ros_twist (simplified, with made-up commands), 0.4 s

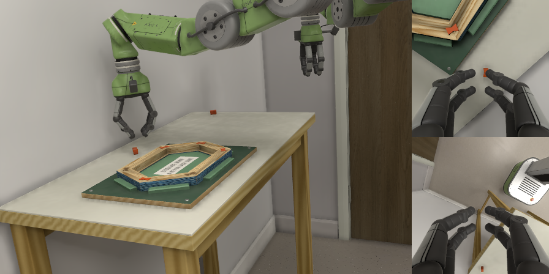R 301 -510 111, 0 0 -100, -47 88 0, 17, tips 18 -17 147, 18 16 147, -18 16 146, -18 -17 147. L 608 75 57, -2 0 -100, 79 62 -1, 17, tips 19 17 147, 18 -17 147, -18 -16 147, -18 17 147. Base. Camera -62 1024 326, 44 -86 -25, -90 -43 -9

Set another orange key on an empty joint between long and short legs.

right_twist: {linear: {x: -0.001, y: 0.000, z: 0.000}, angular: {x: 0.00, y: 0.00, z: 0.00}}
right_gripper: {position: 0.017}
right_thumb: {thumb_x: 0.000, thumb_y: 0.000, thumb_z: 0.000}
right_index: {index_x: 0.000, index_y: 0.000, index_z: 0.000}
right_middle: {middle_x: 0.000, middle_y: 0.000, middle_z: 0.000}
right_ring: {ring_x: 0.000, ring_y: 0.000, ring_z: 0.000}
left_twist: {linear: {x: 0.036, y: -0.006, z: -0.005}, angular: {x: 0.00, y: -0.01, z: 0.03}}
left_gripper: {position: 0.017}
left_thumb: {thumb_x: 0.000, thumb_y: 0.000, thumb_z: 0.000}
left_index: {index_x: 0.000, index_y: 0.000, index_z: 0.000}
left_middle: {middle_x: 0.000, middle_y: 0.000, middle_z: 0.000}
left_ring: {ring_x: 0.000, ring_y: 0.000, ring_z: 0.000}
cmd_vel: {linear: {x: 0.000, y: 0.000}, angular: {z: 0.000}}
